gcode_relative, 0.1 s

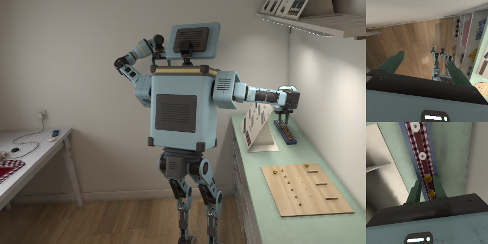R 450 -502 863, 0 0 -100, 35 -93 0, 31. L 380 338 1249, 0 0 -100, 0 -100 0, 110. Base. Camera -1458 -689 1670, 83 41 -37, 40 -91 -10

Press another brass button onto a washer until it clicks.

T1 G91 G1 X-5.8 Y7.3 Z3.7 A0.0 B0.0 C0.3 S30.6
